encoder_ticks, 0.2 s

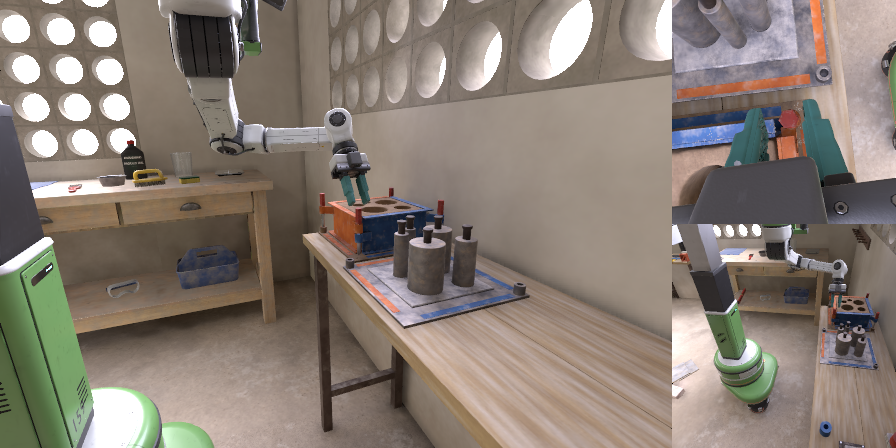R joints -89 64 101 112 -93 -76 65, 661 40 160, 1 -56 -83, -100 -4 2, 31. Torso joints 495. Base. Camera 304 -742 335, 34 90 -27, 93 -36 -3
1038,2776,3198,3327,988,1186,2788,31,495,0,0,2048

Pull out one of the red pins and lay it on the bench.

1018,2756,3218,3306,997,1190,2852,31,495,0,0,2048
